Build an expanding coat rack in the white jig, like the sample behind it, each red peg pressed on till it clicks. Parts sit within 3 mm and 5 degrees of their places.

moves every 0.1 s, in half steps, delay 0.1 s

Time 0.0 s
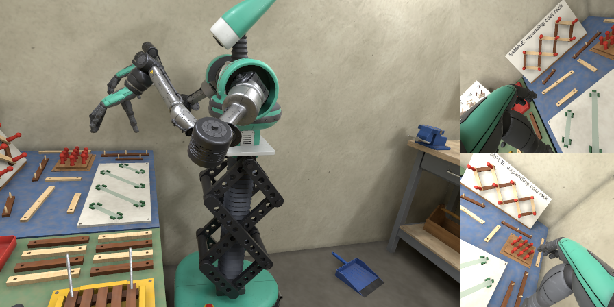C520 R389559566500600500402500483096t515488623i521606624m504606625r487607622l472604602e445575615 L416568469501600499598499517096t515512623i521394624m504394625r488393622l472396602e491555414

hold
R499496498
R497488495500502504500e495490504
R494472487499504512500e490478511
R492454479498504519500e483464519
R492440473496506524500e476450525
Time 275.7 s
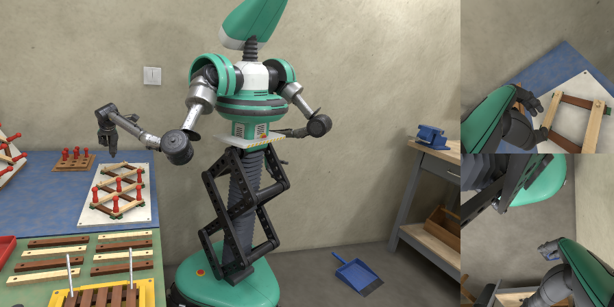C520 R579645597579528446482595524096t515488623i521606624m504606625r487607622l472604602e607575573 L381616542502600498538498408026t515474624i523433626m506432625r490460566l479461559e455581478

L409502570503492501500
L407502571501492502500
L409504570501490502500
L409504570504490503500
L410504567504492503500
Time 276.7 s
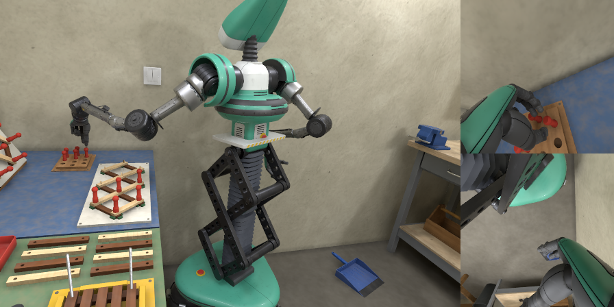C520 R578645597579528446482595524096t515488623i521606624m504606625r487607622l472604602e607575573 L339618573502600500550499414026t515474624i523433626m506432625r490460566l479461559e422574513

L497506504
hold
hold
hold
L509516496499502503500
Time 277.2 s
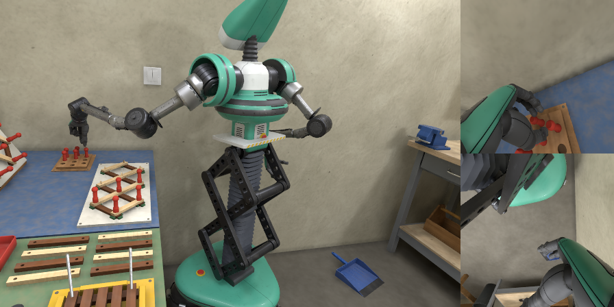C520 R579645597579528446482595524096t515488623i521606624m504606625r487607622l472604602e607575573 L338619574501600500551500414026t515474624i523433626m506432625r490460566l479461559e422574514

L515530490
L514536491
L505530497501500502500
L502520499
hold
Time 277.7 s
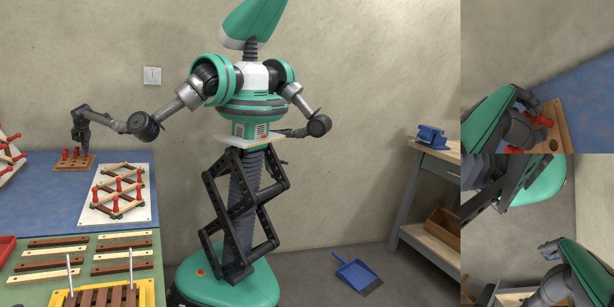C520 R579645597579528446482595524096t515488623i521606624m504606625r487607622l472604602e607575573 L340626572499600500550500414026t515474624i523433626m506432625r490460566l479461559e424577512

hold
Lt500497500i500504500m500503500
Lt500495500i500506500m500505500
Lt500495500i500506500
Lt500495500i500506500m500505500
Lt500496500i500506500m500505500
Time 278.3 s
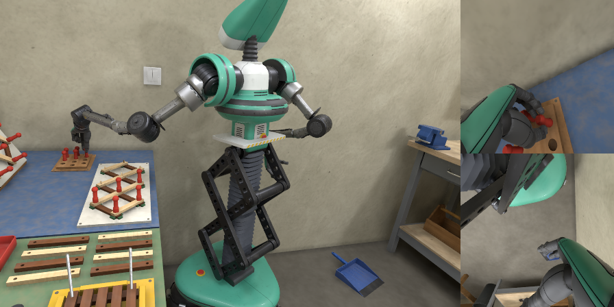C520 R579645597579528446482595524096t515488623i521606624m504606625r487607622l472604602e607575573 L340626572499600500550501414016t515469624i523438626m506437625r490460566l479461559e424577512

Lt500501500i500502499m500505500
Lt500499500i500503499m500501500
Lt501492497i499505498m500502498r500500499
Lt501484496i499507499m500503498r500500497l500500497
Lt501486496i499506498l501500497
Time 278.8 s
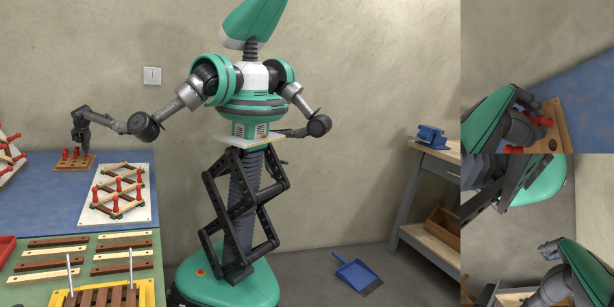C520 R579645597579528446482595524096t515488623i521606624m504606625r487607622l472604602e607575573 L340626572499600500550501414013t515469624i524441626m506440625r490460565l479461559e424577512

L500498500i499507498r500500497
L500494500m500505498r500500497l501499498
L500486500l500500498
L500470500i498508497m499506497r500500497l500500498
L500458500t502488496r500500497l500500498
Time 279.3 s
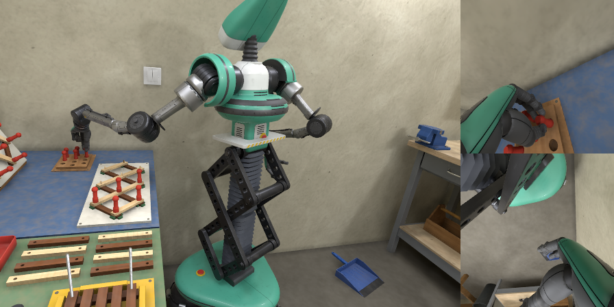C520 R579645597579528446482595524096t515488623i521606624m504606625r487607622l472604602e607575573 L340625572499600500550501414012t515467624i524441626m507440625r491460561l479460555e424577511

L500446500l500499498
L500446500m500505498r499499498l500499498
L500464500
L500486500
Lt502487496r500499499l500499499
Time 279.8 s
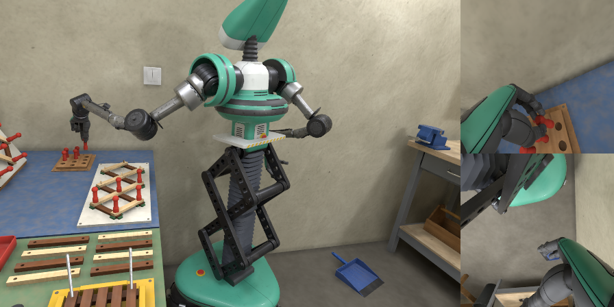C520 R579645597579528446482595524096t515488623i521606624m504606625r487607622l472604602e607575573 L340614572499600500550500414012t515468624i524441626m506440625r490460558l479460552e423574510

hold
L504498498t502486496r500499499l500499499
L517490494500504500500i499508497m500506498r500499499
L536484487500508500500
L564486476499514498500t502485496i498509497r500498499
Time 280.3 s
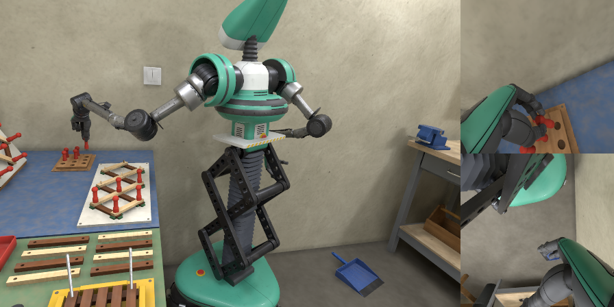C520 R578645597579528446482595524096t515488623i521606624m504606625r487607622l472604602e607575573 L344612571499600500548501412012t515467624i524441626m506440625r490458556l478458551e424575506

L586494468499518498500t503484495e545516432
L602500463499522498500e556518427
L605500461499522498500e559514430
L605500461499524498500
L605502461498524496500
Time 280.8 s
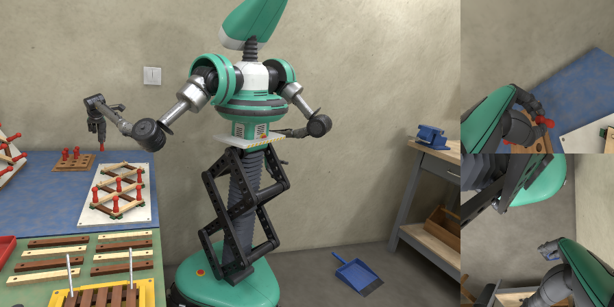C520 R579645597579528446482595524096t515488623i521606624m504606625r487607622l472604602e607575573 L368611562499600500531500405012t515467624i524441626m506440625r490457556l478458551e438579488

L605502461498524496500
L605502461498522496500
L605502461498522496500
L605502461498522496500
L602502463499522498500
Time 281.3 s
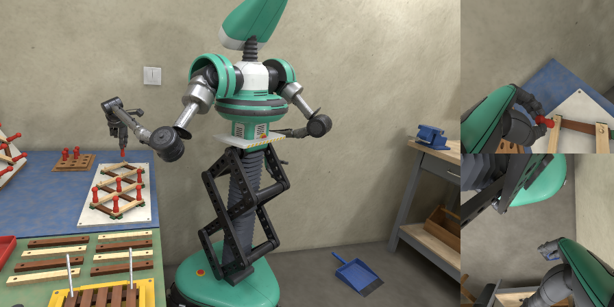C520 R579645597579528446482595524096t515488623i521606624m504606625r487607622l472604602e607575573 L395612552500600499512499401011t515467624i524441626m506440625r490457556l478458551e458580476

L595504466499520498500
L572512474498516496500
L545520483498512496500
L521518492
L508512498
